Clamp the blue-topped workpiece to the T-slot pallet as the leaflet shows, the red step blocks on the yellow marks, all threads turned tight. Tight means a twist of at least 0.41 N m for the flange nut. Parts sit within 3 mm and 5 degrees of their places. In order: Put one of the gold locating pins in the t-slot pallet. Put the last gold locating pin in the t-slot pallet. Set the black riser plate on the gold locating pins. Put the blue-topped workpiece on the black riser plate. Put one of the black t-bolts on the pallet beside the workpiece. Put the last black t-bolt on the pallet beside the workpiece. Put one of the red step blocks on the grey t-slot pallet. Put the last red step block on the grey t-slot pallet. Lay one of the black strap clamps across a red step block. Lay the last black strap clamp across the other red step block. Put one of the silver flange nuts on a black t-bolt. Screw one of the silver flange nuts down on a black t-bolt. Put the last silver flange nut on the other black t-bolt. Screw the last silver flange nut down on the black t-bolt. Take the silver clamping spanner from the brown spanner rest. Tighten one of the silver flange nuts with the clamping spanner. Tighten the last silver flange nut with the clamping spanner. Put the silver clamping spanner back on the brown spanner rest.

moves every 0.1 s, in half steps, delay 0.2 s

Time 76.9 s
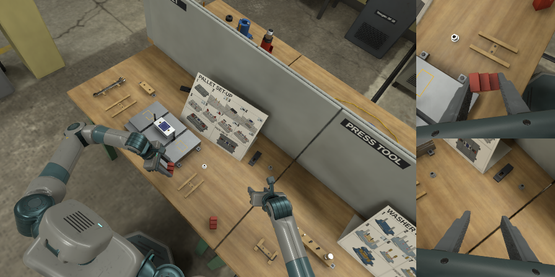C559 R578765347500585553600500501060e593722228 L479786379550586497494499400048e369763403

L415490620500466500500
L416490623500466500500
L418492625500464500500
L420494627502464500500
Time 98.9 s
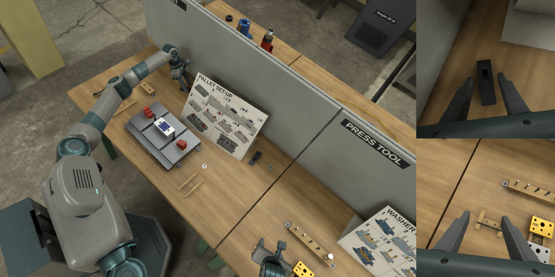C559 R586765289528585545585500447062e535723181 L498805517539591490474500403048e414748461

hold
L498498498500500500460
L498498498500500500460
L498498498500500500460
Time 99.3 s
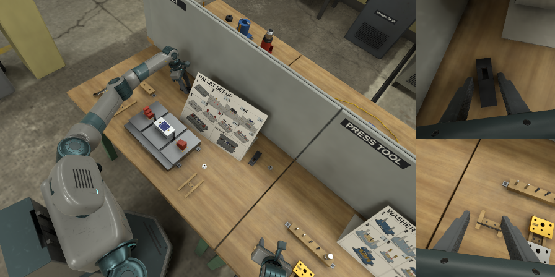C559 R586765289528585545585500447062e535723181 L498806517539591490474500403046e414749461

L498498498500500500490
L498498498500500500490
L498498498500500500490
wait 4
L498472498500502500500
L495446493500504500500
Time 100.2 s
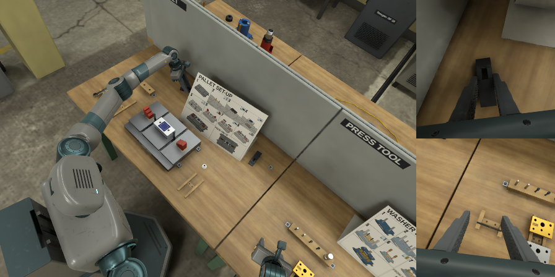C559 R586765289528585545585500447062e535723181 L498806517539591490474500403030e414749461

L488412480500508500500
L474396463500512500500
L461392443500516500500
L448402427500518500500
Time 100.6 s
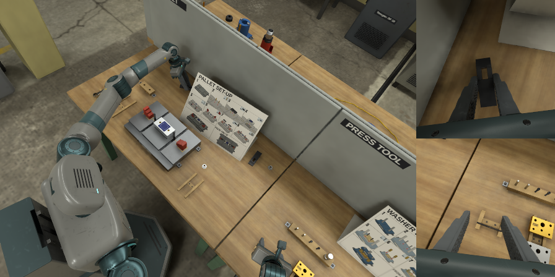C559 R586765289528585545585500447062e535723181 L496795515538592489470500404030e410745462

L440416414498518500500
L435428405498520500500
L430438399496520500500
L428446394496520500500
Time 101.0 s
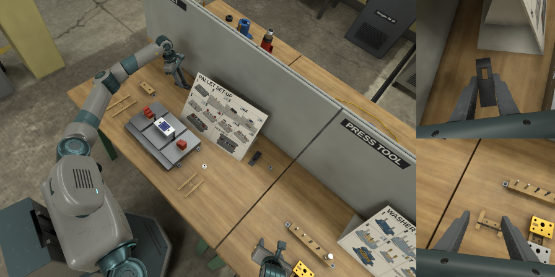C559 R586765289528585545585500447062e535723181 L487780502537592486461501408030e396742464

L427454392496520500500
L425460390498522500500
L423466390498522500500
L423472390498522500500
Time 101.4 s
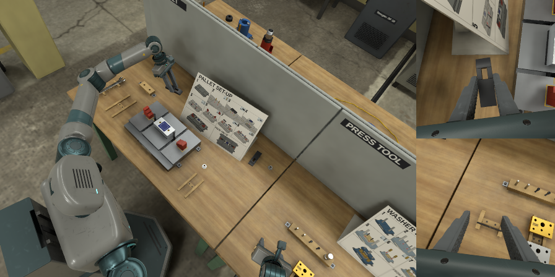C559 R586765289528585545585500447062e535723181 L476772484535592481451501413030e379740463

L423480388498522500500
L423486388498522500500
L425496390498524500500
L430506399496524500500
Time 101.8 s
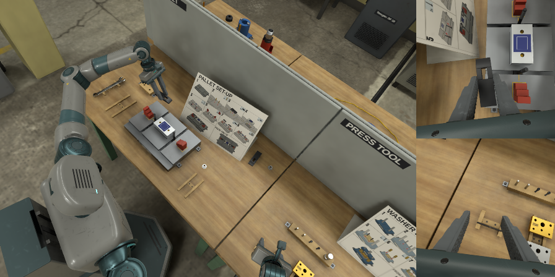C559 R586765289528585545585500447062e535723181 L463769466533592477440501420030e363735460

L449524425496520501500
L469536456496514501500
L486532482498508500500
hold
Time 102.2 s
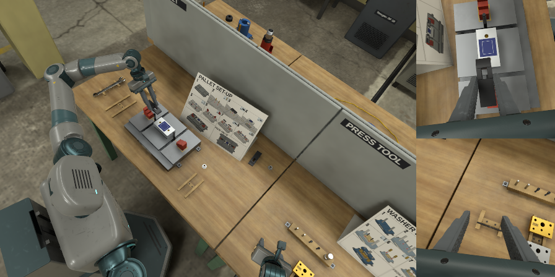C559 R586765289528585545585500447062e535723181 L454772452529591472431500427030e352730457

hold
L498496498
hold
hold
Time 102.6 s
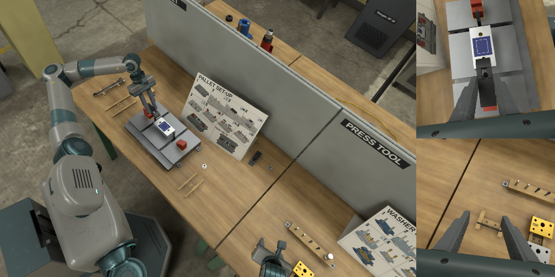C559 R586765289528585545585500447062e535723181 L453774451529591471430500428030e351730456

hold
hold
hold
L500496498
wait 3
L496504500
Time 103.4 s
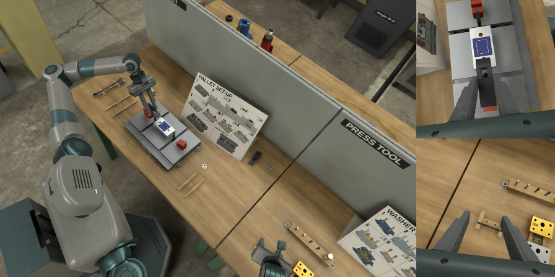C559 R586765289528585545585500447062e535723181 L454774451529591472430500428030e351730457

L496510500
L496512500500500502500
L496512498
L498510498
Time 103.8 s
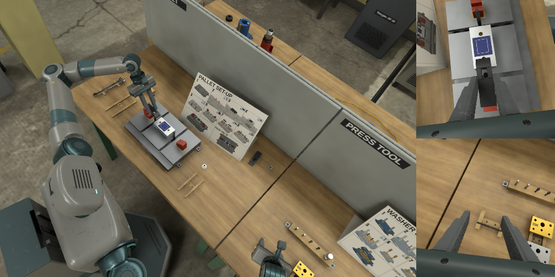C559 R586765289528585545585500447062e535723181 L453776452529591471430500428030e351730456

L498508498
L498504498
hold
hold
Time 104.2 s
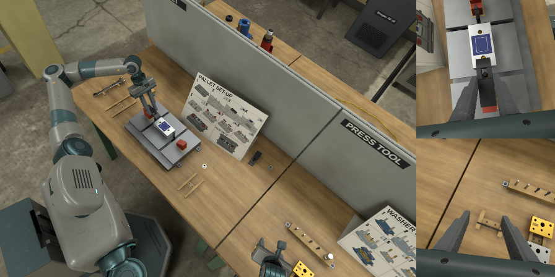C559 R586765289528585545585500447062e535723181 L453778451529591471430499428030e351730456

hold
L498510500
L498524500
L498534500
L498534500
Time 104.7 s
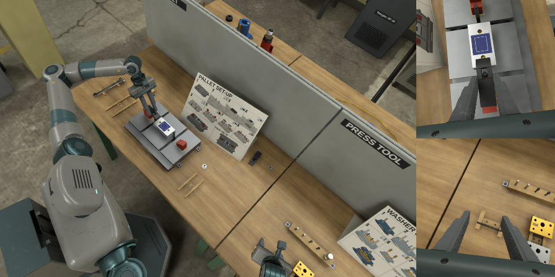C559 R586765289528585545585500447062e535723181 L453781451529591471430499428030e351730456

L498522498
hold
hold
hold
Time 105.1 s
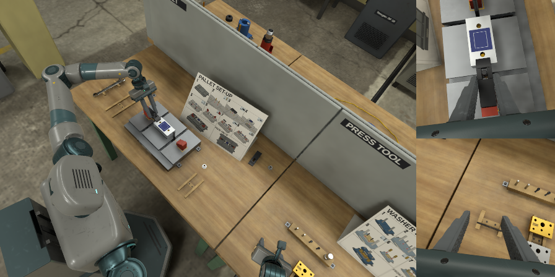C559 R586765289528585545585500447062e535723181 L453785451529591471430500428030e350731456

L498500498500500500514
hold
hold
hold
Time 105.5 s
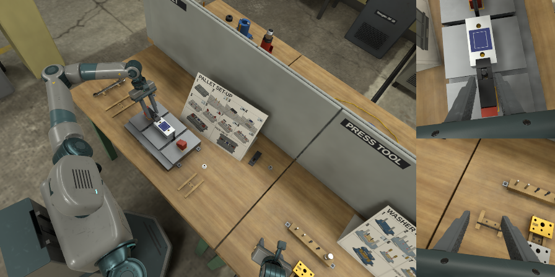C559 R586765289528585545585500447062e535723181 L453785451529591471430500428044e350731456

L498486500
L498464500
L507442495500496500500
L522434487500490500500
L550438474500482498520
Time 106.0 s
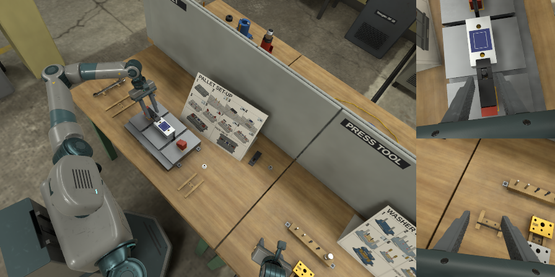C559 R586765289528585545585500447062e535723181 L453782451529591471430500428044e351731456

L580448459500472498500
L603460446498466498500
L616470440498464498500
L620478438498464498500e632544524
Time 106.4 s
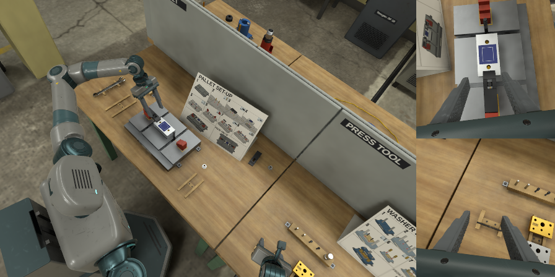C559 R586765289528585545585500447062e535723181 L462772447532591475439500421064e362736460

L620484438498464498500e635536519
L620486438500464496500
L620490438500464496500
L620490438500464496500
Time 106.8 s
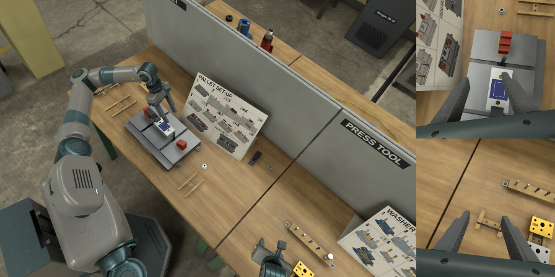C559 R586765289528585545585500447062e535722181 L486768436538591483460499408064e384743464

L620492438499464496500
L620494440499462496500
L620498440500462496500
L620498442500462496500
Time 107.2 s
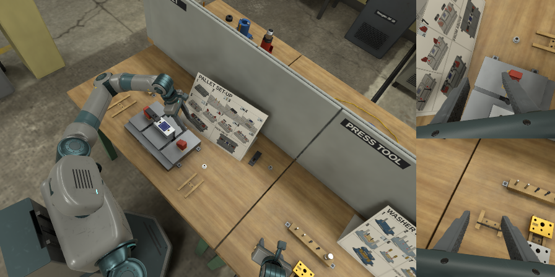C559 R586765289528585545585500447062e535722181 L507767425542590491480499402064e409746462

L622500444500464496500
L621500446500464496500
L621502448500462496500
L619504448500462496500
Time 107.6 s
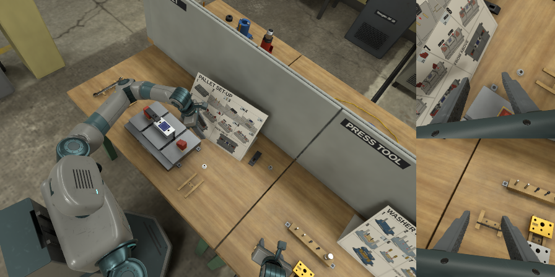C559 R586765289528585545585500447062e535722181 L528768416544590501502500400064e434747455

L621506450500460496500
L621508452502460496500
L622510457502460496500
L622512459502458496500
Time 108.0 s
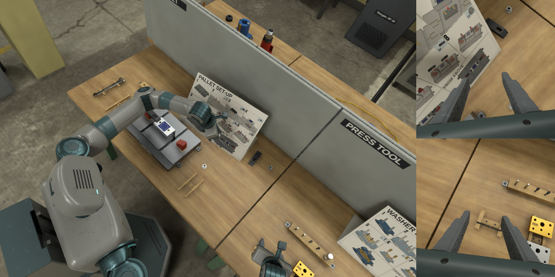C559 R586765289528585545585500447062e535722181 L549769407544589511525499403064e456746443

L621514465503456494500
L623518469503454494500
L622522477503452494500
L618526490503452494500
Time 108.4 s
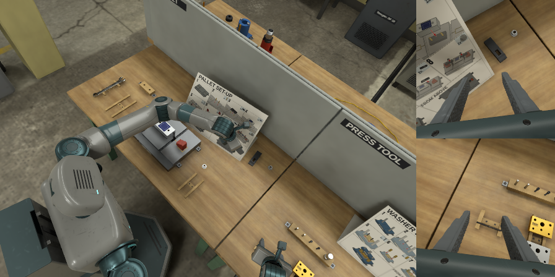C559 R586765289528585545585500447062e535722181 L570771400541588523549500413064e475743426

L608534509502450496500
L591538527504452497500
L563536544504460497500
L534532549502470496500
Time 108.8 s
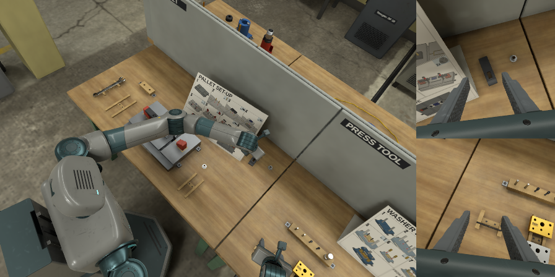C559 R586765289528585545585500447062e535722181 L590777400533588535572500430064e490738406

L511518540
hold
hold
L498500504502500498500
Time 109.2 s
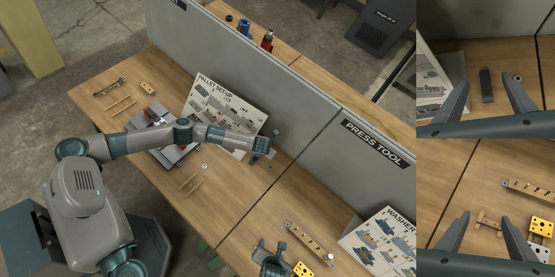C559 R586765289528585545585500447062e535722181 L595781406529587540580500440064e493737400

hold
hold
hold
hold
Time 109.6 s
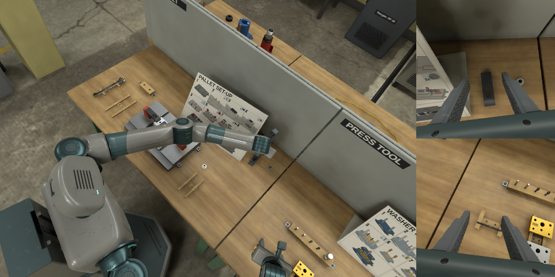C559 R586765289528585545585500447062e535722181 L595781407530586540580500440064e493737400

hold
L494496501
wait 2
L496498501
hold
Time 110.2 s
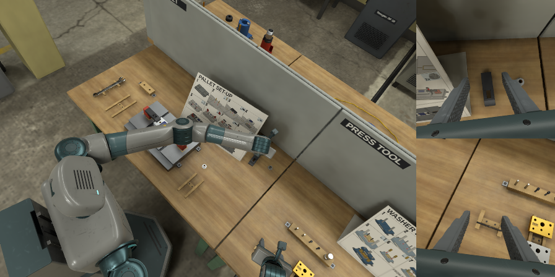C559 R586765289528585545585500447062e535722181 L594781407530586540580500440064e492737400

hold
L494518499498500500484
L492540499
L492556499
L494558499
L496556500
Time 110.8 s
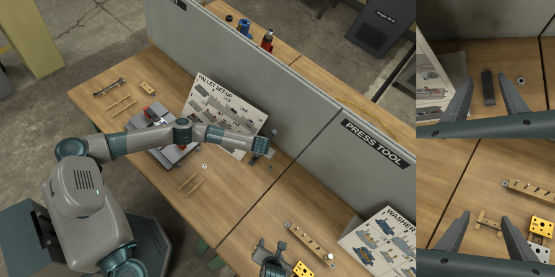C559 R586765289528585545585500447062e535722181 L594785407530587540580500440048e492740401

L496554500
L496554500
L496554500
L496552500
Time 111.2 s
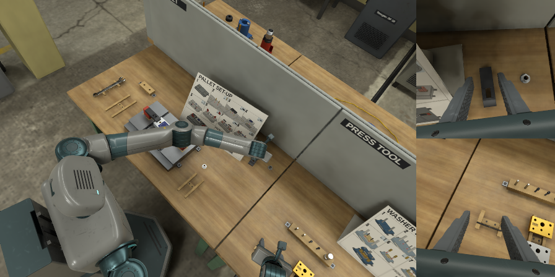C559 R586765289528585545585500447062e535722181 L594795407529587540580500441048e491745400

L496548500
L498532500
hold
hold
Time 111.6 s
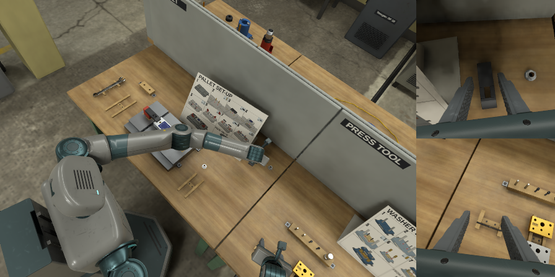C559 R586765289528585545585500447062e535722181 L594804407530587540580500440048e490750399

L496498501500502500460
L496496501500502500460
L496496501500500500467
hold
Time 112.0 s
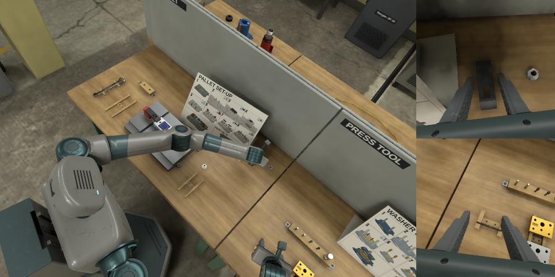C559 R586765289528585545585500447062e535722181 L594806406530587540580500440029e490750399

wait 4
L496496500
hold
hold
L491472489500510500500
L485448478500520500500
L466422464500538498500
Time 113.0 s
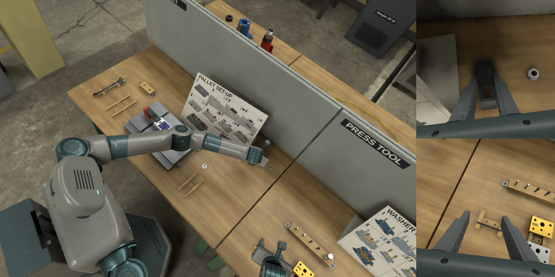C559 R586765289528585545585500447062e535722181 L594806406530587540580500440030e490750399

L443412455500552500500
L419410456500562500500
L402414464498568500500
L386422478498568502500
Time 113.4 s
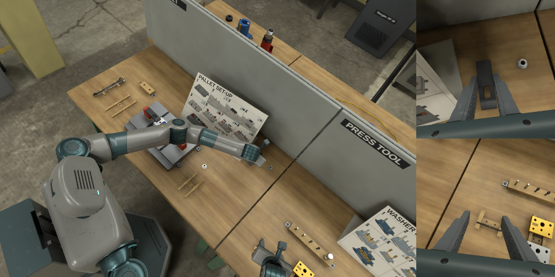C559 R586765289528585545585500447062e535722181 L588794400539586533565500424030e483749414

L378432491500566502500
L371442502500562502500
L370450512500560502500
L367456520500558502500
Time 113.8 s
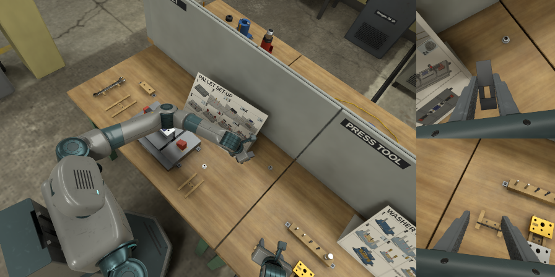C559 R586765289528585545585500447062e535722181 L570781397548586516531500405030e467748433

L366460526500556502500
L363466530500552500500
L363472534498550500500
L364476538498548500500
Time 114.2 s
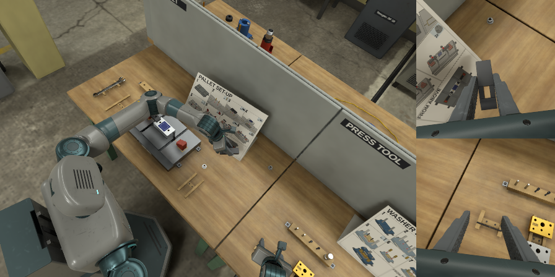C559 R586765289528585545585500447062e535722181 L545774400550586498494501400030e448747449

L364478542500548502500
L364482544500546502500
L363486546500544502500
L365490546498544500500
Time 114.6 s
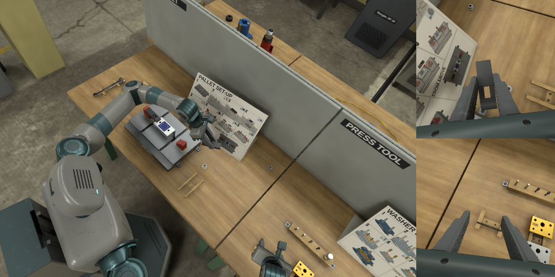C559 R586765289528585545585500447062e535722181 L523770407547587484467500406030e425746459

L365494548498544500500
L365498546500544500500
L372504545500542500500
L399516532500534500500
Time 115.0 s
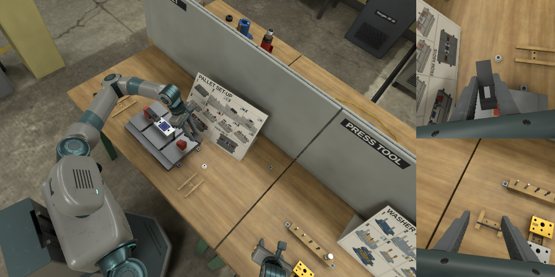C559 R586765289528585545585500447062e535722181 L500770415542586472444500417030e400744464

L433526520500524500500
L465524508500514502500
hold
hold
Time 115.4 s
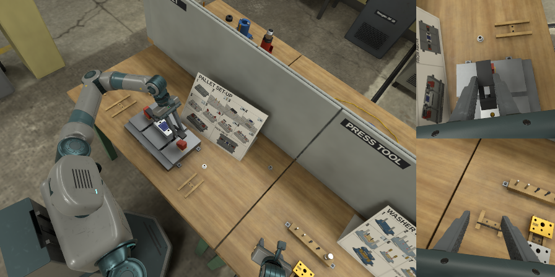C559 R586765289528585545585500447062e535722181 L487773419537586466432500427030e385743463

hold
hold
hold
hold
L498500500
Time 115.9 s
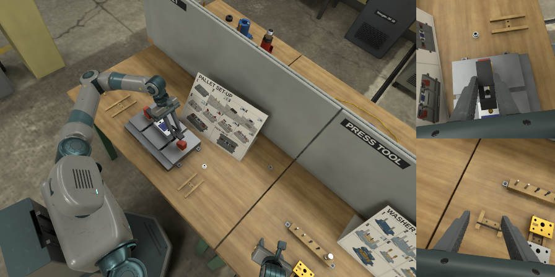C559 R586765289528585545585500447062e535722181 L486774419536587465431500428030e385743463

hold
hold
hold
L498504498500500498500
L498510498
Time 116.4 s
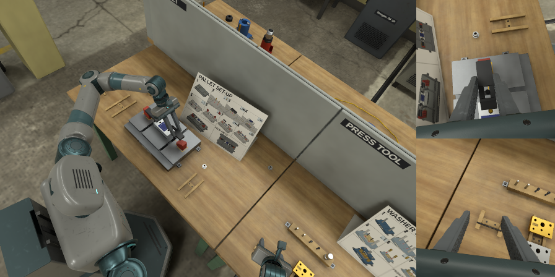C559 R586765289528585545585500447062e535722181 L487774419536587465431500428030e385743463

L498512500
L498512500
L498510502
L498508500
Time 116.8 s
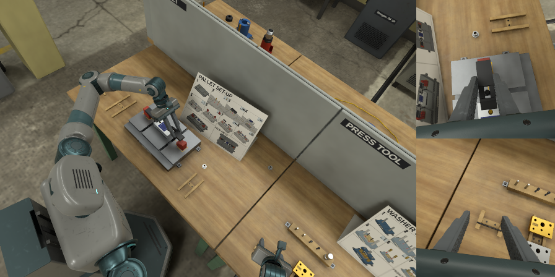C559 R586765289528585545585500447062e535722181 L487777419536587465431500428030e384744463

L498504500
hold
hold
hold
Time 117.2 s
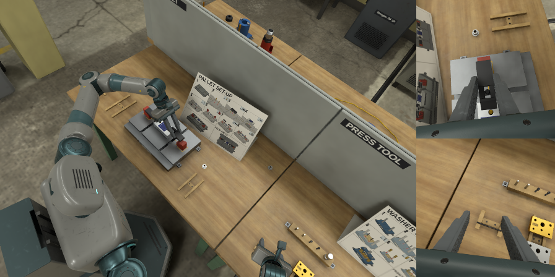C559 R586765289528585545585500447062e535722181 L487778419536587466431500428030e384745463

L498510500
L498524500e494504499
L498534500
L498534500
L498522500
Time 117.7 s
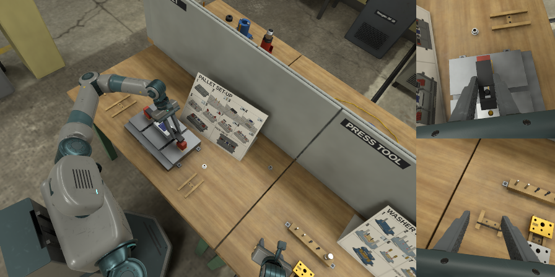C559 R586765289528585545585500447062e535723181 L487782419536587465431500428030e383745463

hold
L496500500
hold
hold
L498502498500500500514
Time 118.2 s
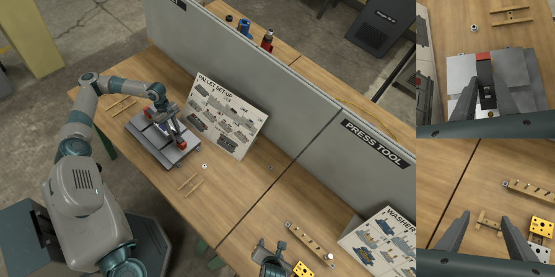C559 R586765289528585545585500447062e535723181 L487784419536587466431500428030e382746463

hold
hold
L498498500
L498484500
L498460500
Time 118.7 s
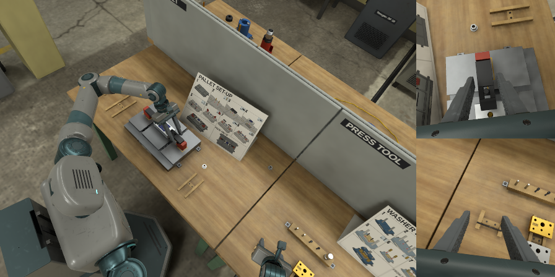C559 R586765289528585545585500447062e535723181 L487785419536587466431500428044e382747463

L497436506500494500516
L494420513498484498500
L487418539498464498500
L477422572498444498500
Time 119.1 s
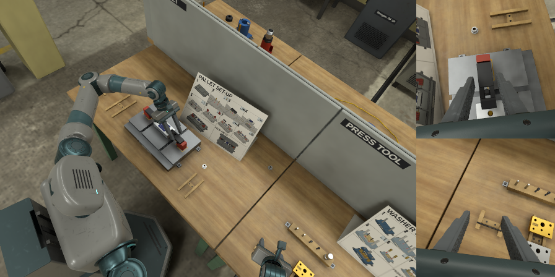C559 R586765289528585545585500447062e535723181 L487776420537587467433500426060e383743463

L467434603498430498500
L461448624498424498500
L455466634498422498500
L453482639500422498500
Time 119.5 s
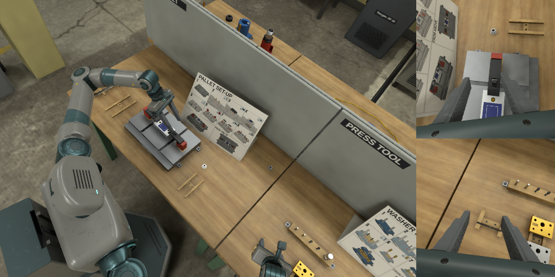C559 R586765289528585545585500447062e535723181 L482765435548586481464500407060e371736463

L456496628500430498500
L461508606500444498500
L473512571502462498500
L483510538502478498500
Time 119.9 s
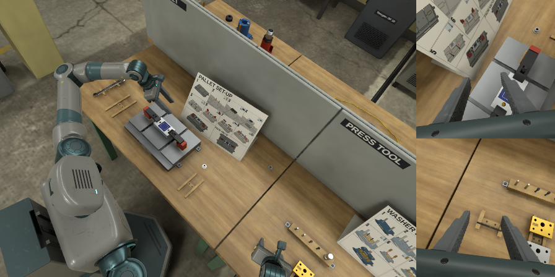C559 R586765289528585545585500447062e535723181 L476763454552585500501499400060e358730459

hold
hold
hold
hold
